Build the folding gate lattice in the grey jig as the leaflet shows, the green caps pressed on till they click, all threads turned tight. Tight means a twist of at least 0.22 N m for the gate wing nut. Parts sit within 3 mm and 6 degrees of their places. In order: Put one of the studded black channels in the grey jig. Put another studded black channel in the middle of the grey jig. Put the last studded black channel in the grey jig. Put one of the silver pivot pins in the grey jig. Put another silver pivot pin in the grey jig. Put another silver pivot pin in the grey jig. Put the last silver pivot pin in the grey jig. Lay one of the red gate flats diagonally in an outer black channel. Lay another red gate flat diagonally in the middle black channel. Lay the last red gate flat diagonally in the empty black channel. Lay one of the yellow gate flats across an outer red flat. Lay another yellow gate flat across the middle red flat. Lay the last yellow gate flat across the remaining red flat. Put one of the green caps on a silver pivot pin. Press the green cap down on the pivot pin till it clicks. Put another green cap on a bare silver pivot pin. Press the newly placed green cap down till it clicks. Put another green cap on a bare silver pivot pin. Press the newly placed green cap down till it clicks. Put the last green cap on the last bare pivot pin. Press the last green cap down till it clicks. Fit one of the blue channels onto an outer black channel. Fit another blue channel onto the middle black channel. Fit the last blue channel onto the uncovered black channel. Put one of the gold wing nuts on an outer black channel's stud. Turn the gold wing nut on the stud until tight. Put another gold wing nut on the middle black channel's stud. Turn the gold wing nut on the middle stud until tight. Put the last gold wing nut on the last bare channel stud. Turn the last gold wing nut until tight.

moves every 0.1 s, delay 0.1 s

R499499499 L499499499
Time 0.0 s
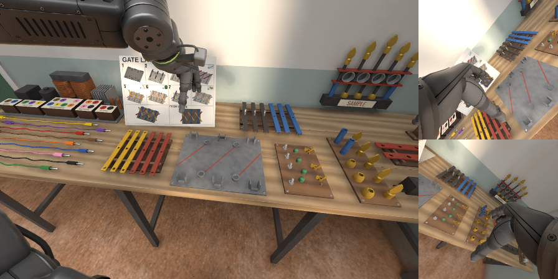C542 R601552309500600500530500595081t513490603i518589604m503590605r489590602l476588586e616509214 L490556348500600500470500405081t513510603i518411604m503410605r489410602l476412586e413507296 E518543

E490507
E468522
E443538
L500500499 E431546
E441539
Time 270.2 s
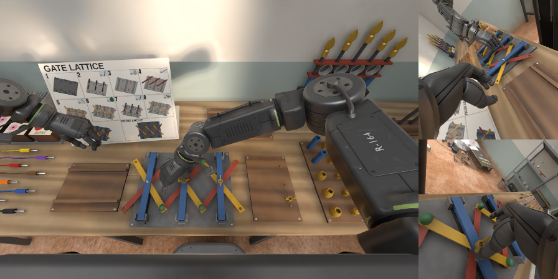C554 R476636302500600500414500449055t507492603i513583606m505537563r492534555l482533550e562561313 L413612323500600500400500500020t513477604i520444605m506444605r492466556l482467550e375550256 E500555

R499500488t508501501
Rt507504501
Rt506505502
Rt504506502
Rt503506502
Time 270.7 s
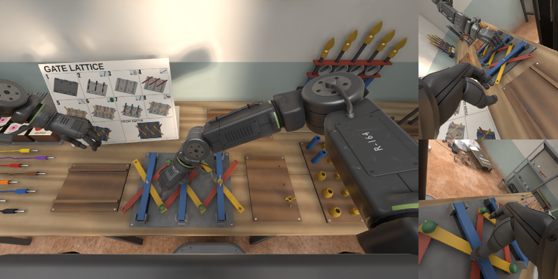C554 R476637299500600500414500450056t515491603i513583606m505537563r492534555l482533550e561561313 L412612323500600500400500500020t513477604i520444605m506444605r492466556l482467550e375550256 E500555

Rt501506501
Rt500506501
Rt499505501
R498499497t498505501
R495499495
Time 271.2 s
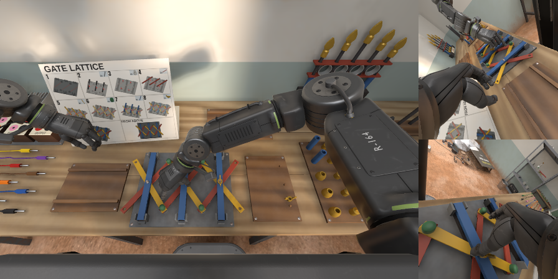C554 R476637299500600500414500450052t516495605i513583606m505537563r492534555l482533550e561561313 L412612324500600500400500500020t513477604i520444605m506444605r492466556l482467550e375550256 E500555

R491499493t497504500
R488500494
R487500497t497503500
R486499500
R488499504
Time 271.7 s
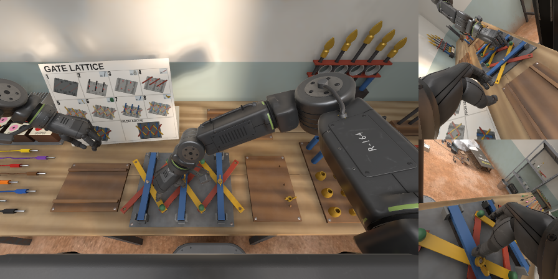C554 R472637297500600500413500450051t514496604i513583606m505537563r492534555l482533550e558561314 L412612324500600500400500500020t513477604i520444605m506444605r492466556l482467550e375550256 E500555

R489499507t497503501
R492500510
R495500512
R500500513t496502500
R504500514
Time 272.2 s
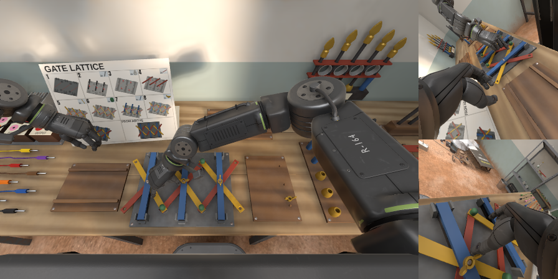C554 R468637301500600500413500450049t515499605i513583606m505537563r492534555l482533550e555563314 L412612324500600500400500500020t513477604i520444605m506444605r492466556l482467550e375550257 E500555

R507500513t494499499
R510500511t495496499e507500500
R513500508t495495499
R515500504t496494498
R516500500t498493498
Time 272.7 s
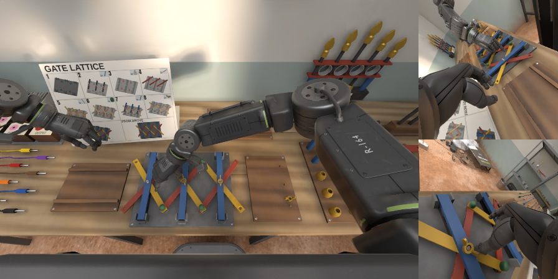C554 R471637305499600500413499450046t511501605i513583606m505537563r492534555l482533550e557564313 L413612324500600500400500500020t513477604i520444605m506444605r492466556l482467550e375550257 E500555

R516500496t499492498
R514499493t501492499
R512499489t503493499
R509499486t505495499
R506500485t506497500
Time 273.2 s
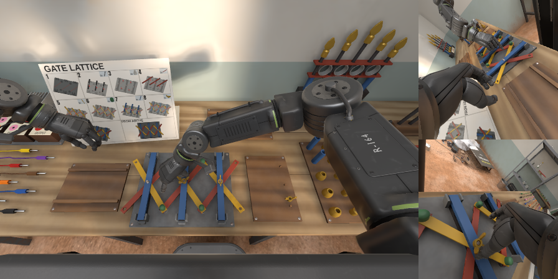C554 R476637303499600500414499450053t507494604i513583606m505537563r492534555l482533550e562563313 L413612323500600500400500500020t513477604i520444605m506444605r492466556l482467550e375550256 E500555

R501500484t507498500
R497500485t507500501
R493499486t506503501
R491499489t505505501
R488500492t503506501
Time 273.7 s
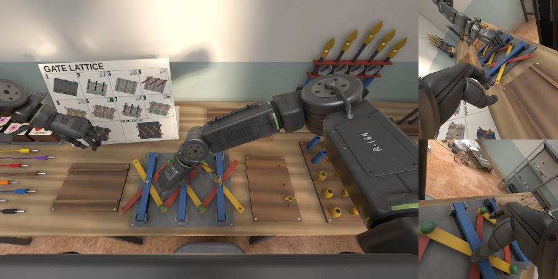C554 R475637298500600500414500450057t513490603i513583606m505537563r492534555l482533550e561562313 L412612323500600500400500500020t513477604i520444605m506444605r492466556l482467550e375550256 E500555

R487500496t502506502e484499501
R486500500t501505501e484499501
R487499504t500505501e487502500
R489499507t499506501
R492499510t498505501
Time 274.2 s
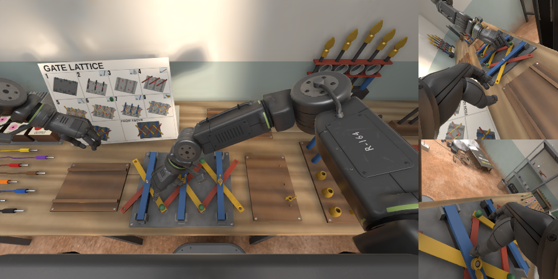C554 R470637298500600500414500450052t517495604i513583606m505537563r492534555l482533550e556561314 L412612324500600500400500500020t513477604i520444605m506444605r492466556l482467550e375550256 E500555

R495500512t497504501
R499500513t496503501
R503500513t495502500
R507500513t493500500
R510500512t492498499
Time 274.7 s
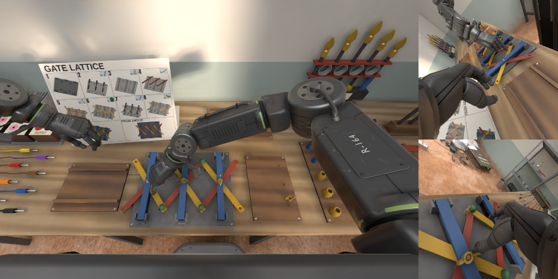C554 R469637303500600500413500450047t519501605i513583606m505537563r492534555l482533550e555563314 L412612324500600500400500500020t513477604i520444605m506444605r492466556l482467550e375550257 E500555

R513500509t493495499
R515500505t494493499
R516500501t496492498
R516500497t498491498
R515500493t500491498
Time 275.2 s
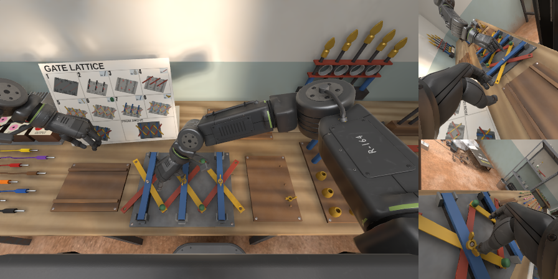C554 R472637305499600500413499450046t510501606i513583606m505537563r492534555l482533550e560564313 L413612324500600500400500500020t513477604i520444605m506444605r492466556l482467550e376550256 E500555

R513500489t502492498
R510499486t504494499e504493501
R507499487t506496499
hold
Rt506500501
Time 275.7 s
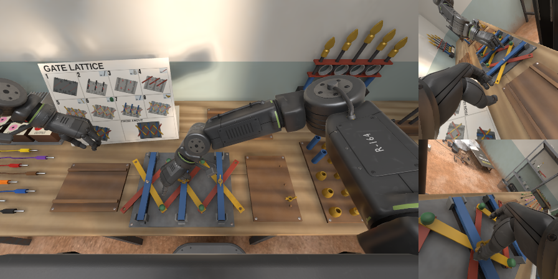C554 R476637302500600500414500449056t509492603i513583606m505537563r492534555l482533550e563562313 L412612323500600500400500500020t513477604i520444605m506444605r492466556l482467550e375550256 E500555

Rt505502501
Rt504504502
Rt504506502
Rt503506502
Rt503506501
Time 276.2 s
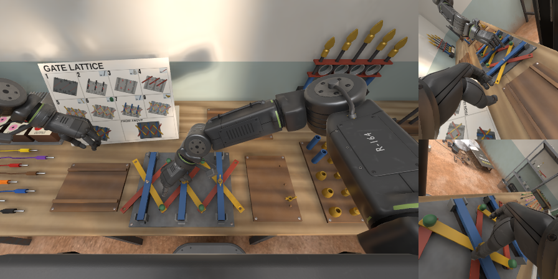C554 R477637301500600500414500450055t513493604i513583606m505537563r492534555l482533550e563561313 L412612323500600500400500500020t513477604i520444605m506444605r492466556l482467550e375550256 E500555

R500500498t502506501
R499500494t501506501
R497500491
R495500488
R492500489
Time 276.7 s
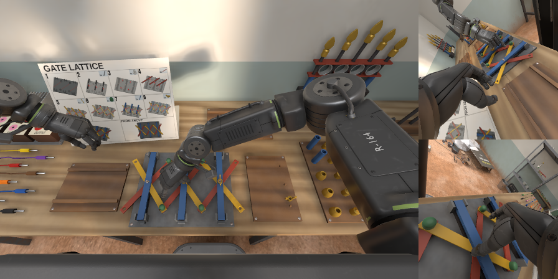C554 R476637300500600500414500450051t514496605i513583606m505537563r492534555l482533550e562561313 L412612323500600500400500500020t513477604i520444605m506444605r492466556l482467550e375550256 E500555

R489500491
R487499493
R486499497t500504500
R487499501
R488500505
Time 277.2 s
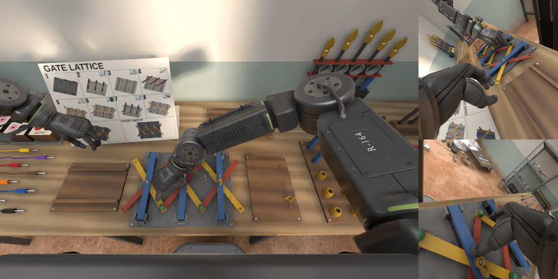C554 R471637297500600500414500450050t516497605i513583606m505537563r492534555l482533550e558561314 L412612324500600500400500500020t513477604i520444605m506444605r492466556l482467550e375550256 E500555

R490500509t498502501
R493500511
R496500512t497501500
R500500513t496500500
R504500513
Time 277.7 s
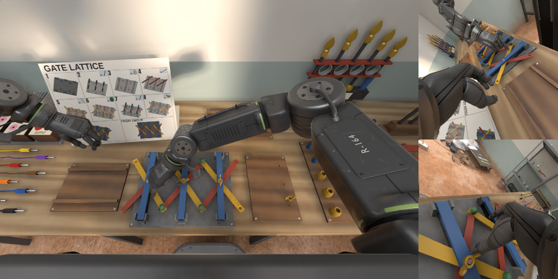C554 R468637301500600500413500450048t518499605i513583606m505537563r492534555l482533550e555563314 L412612324500600500400500500020t513477604i520444605m506444605r492466556l482467550e375550257 E500555

R508500512t494498499
R511500511e508499500
R514500507t494495499e510497500
R516500504t495494499e512497500
R517500499t496493499e512497500
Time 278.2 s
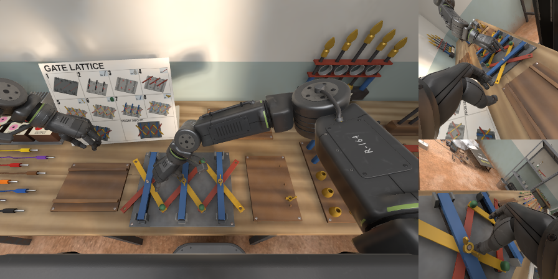C554 R470637305499600500413499450046t514502605i513583606m505537563r492534555l482533550e557564313 L413612324500600500400500500020t513477604i520444605m506444605r492466556l482467550e375550257 E500555

R516500496t499492498e512497500
R514499492t501492498e510496500
R512499488t503492498e508496500
R508499486t504494499e505497500
R505500485500502500500t506496500
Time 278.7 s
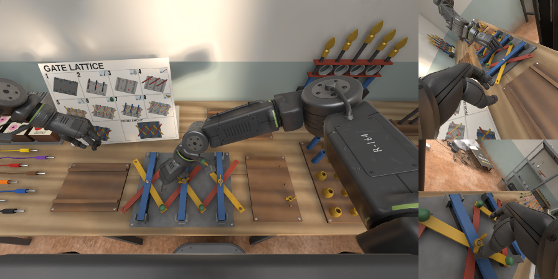C554 R475637304499600500414499450052t508496604i513583606m505537563r492534555l482533550e562562313 L413612323500600500400500500020t513477604i520444605m506444605r492466556l482467550e375550256 E500555

R500500490500508500500t506499500e499494501
R497500495500516500500t506501501e501499500
R494499499500522500500t505504501e504504499
R493499502500526500500t505505502e506508498
R493499503500527501500t504506502e505509498
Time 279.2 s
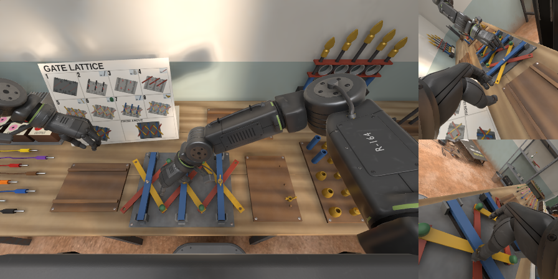C554 R475638301500600500407500464057t511491603i513583606m505537563r492534555l482533550e563561313 L412612323500600500400500500020t513477604i520444605m506444605r492466556l482467550e375550256 E500555

R493499504500528501500t504507502e504510498
R493499504500528501500t504508502e505517496
R493499505500528501500t504509502
R493499506500528501500t504510502
R494499507501528501500
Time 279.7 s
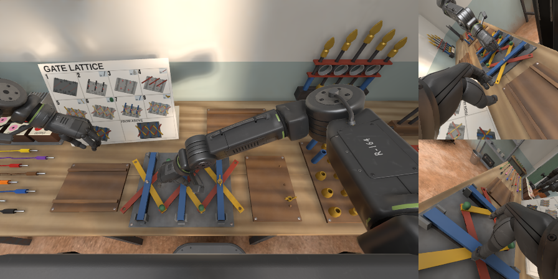C554 R473638303500600500400500499056t512492603i513583606m505537563r492534555l482533550e565566312 L412612323500600500400500500020t513477604i520444605m506444605r492466556l482467550e375550256 E500555

R494499507501528500500t504511502
R494499508501528500500t504512503
R495499509500528501500t505513503
R495499509500528501500t505514503
R496499510501528501500t505517504e493519494
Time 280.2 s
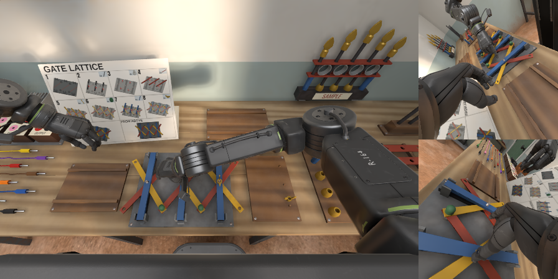C554 R471638307500600500406500535058t511489603i513583606m505537563r492534555l482533550e565577309 L412612324499600500400499500020t513477604i520444605m506444605r492466556l482467550e375550256 E500555

R496499510501527500500t505519504
R496499507501520500500t506521504
Rt507524504
Rt508526505
Rt509528504
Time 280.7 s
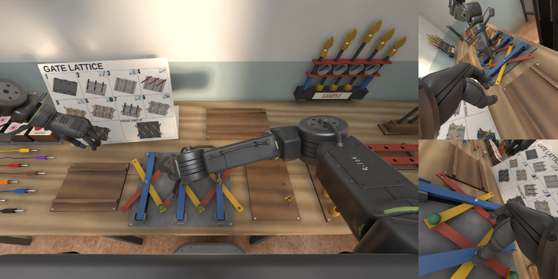C554 R471637310500600500419500558060t509487602i513583606m505537563r492534555l482533550e564582307 L412612324499600500400499500020t513477604i520444605m506444605r492466556l482467550e374550257 E500555

Rt509529504
Rt510531504
R495500501t507518504
R499499500t505509503i500494500
R505499498t504506502i500490499
R510496497i500491499
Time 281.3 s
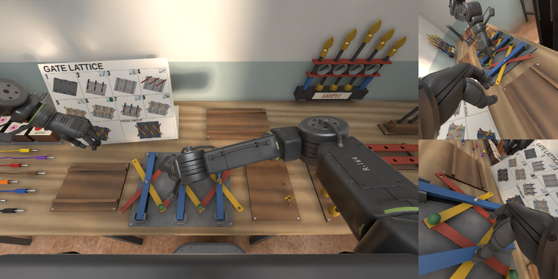C554 R471637310499600500419499559058t509488602i513579606m505537563r492534555l482533550e564582307 L412612324499600500400499500020t513477604i520444605m506444605r492466556l482467550e374550257 E500555

R513492496i500492499
R512486496500501500500t503505502i500489500
R512483496i500487500
R518483496i500488500
R526485495500499500500t500517501i501488498m500500499r500500499
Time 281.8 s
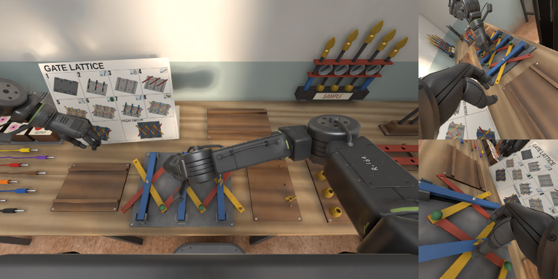C554 R476633308499600500420499560043t513494605i513563605m505537563r492534555l482533550e570581307 L412612324500600500400500500020t513477604i520444605m506444605r492466556l482467550e375550256 E500555

R536490494500495500500t500501500i500499500r500500501e536485495
R542494493500489500500t500504499i500499500
R544498493500483500500t500503498m500500501r500500501
R543499493500478500500t500508499
R542500493500476500500t500510499
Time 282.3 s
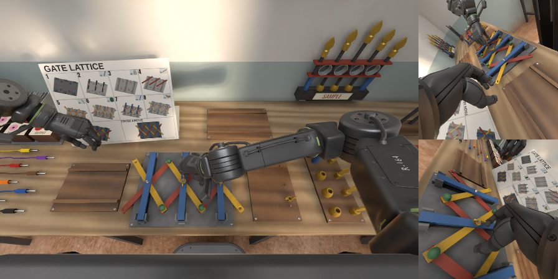C554 R490630306499600501413499550031t513504605i513557605m505537562r492534556l482533550e583575305 L412612324500600500400500500020t513477604i520444605m506444605r492466556l482467550e375550256 E500555

R541500493500475500500t500512500
R541500493500475500500t500513500
R541500493500475500500t500514499i501487497m500500499r500500499l501500500
R541499494499475500500t503534488i505467484m500500497r500500498l501500498e524456491
R541499494499475500500t500501500i499502501m500499500r500501500l501500500
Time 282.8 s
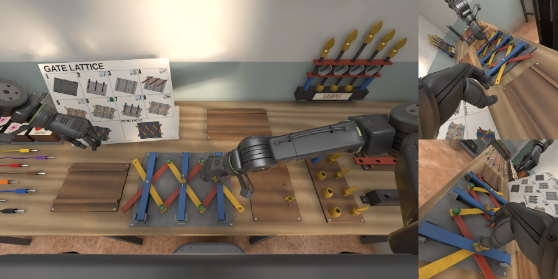C554 R504631304500600501402499521014t513519604i513555605m505537563r492534556l482533550e599564299 L412612324500600500400500500020t513477604i520444605m506444605r492466556l482467550e375550256 E500555

R541499495500475500500t500495502m500500501r500500501e518465489
R541500496500475500500r500500501e520477485
R540500495500475500500
R540500494500474500500
R540500493500474500500
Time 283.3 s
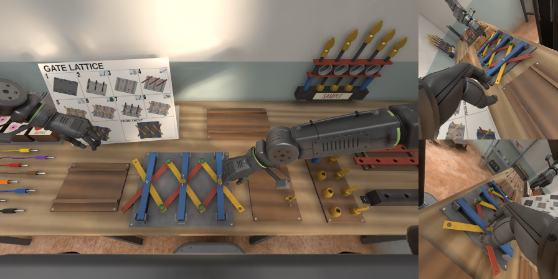C554 R520631302500600501401500488012t513522605i513556606m505537563r492534556l483533550e607552294 L412612324500600500400500500020t513477604i520444605m506444605r492466556l482467550e375550256 E500555

R540500493500474500500
R540500492499474500500
R540500493499474500500
R541500493499474500500
R541500493500474500500e510500486
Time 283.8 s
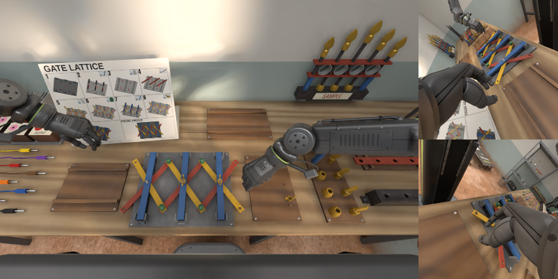C554 R536631300499600501411500455013t513521605i513557606m505537563r492534556l483533550e615554285 L412612324500600500400500500020t513477604i520444605m506444605r492466556l482467550e375550256 E500555

R541500493500474499500e509497488
R541500493500474499500e508496489
R543501493500476499500e508496488
R545501493500478499500
R547505492499485499500
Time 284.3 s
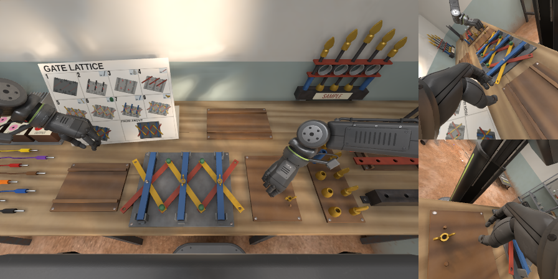C554 R553631297499600501433500426013t513522605i513557606m505537563r492534556l483533550e620553279 L412612324500600500400500500020t513477604i520444605m506444605r492466556l482467550e375550256 E500555

R545509492499491499500
R536515493
R524519496
R513515497
hold
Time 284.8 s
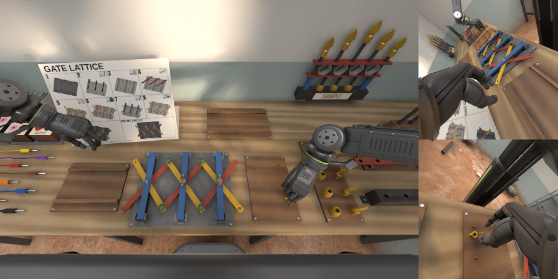C554 R566635295499600500441500419013t513521605i513557606m505537563r492534556l483533550e624554272 L412612324500600500400500500020t513477604i520444605m506444605r492466556l482467550e375550257 E500555

hold
hold
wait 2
R500500500
R499503500
R499509500
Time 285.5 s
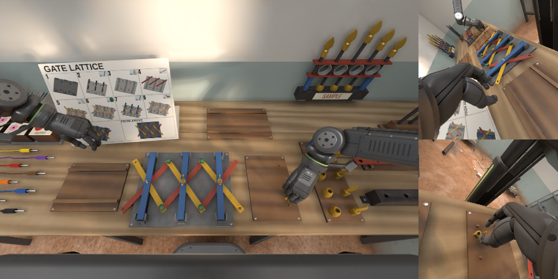C554 R568637295500600500441500419013t513522605i513557606m505537563r492534556l483533550e624555272 L412612324500600500400500500020t513477604i520444605m506444605r492466556l482467550e375550257 E500555

R499515500
R499521500
R500520499
R500514499
hold
